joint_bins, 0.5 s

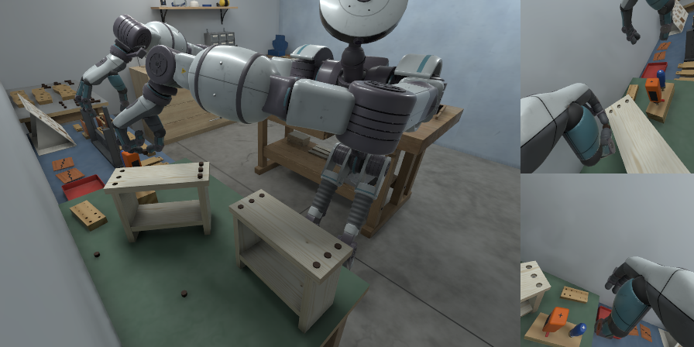R joints 133 80 -86 104 68 -78 39, 708 -569 360, 4 -8 -100, 95 -30 7, 70, tips 21 13 153, 30 103 155, 6 103 155. L joints 126 5 -85 81 76 -66 37, 752 -293 306, -1 0 -100, -72 69 1, 2, tips 24 -41 133, 27 -71 136, 9 -55 81. Torso joints 425. Base. Camera 1047 360 646, -65 -54 -53, -64 77 0

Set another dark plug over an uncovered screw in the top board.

127 128 131 128 128 126 128 150 128 128 128 128 128 128 128 128 128 120 95 127 60 134 141 94 0 128 128 128 128 128 128 128 128 128 126 128 128 128
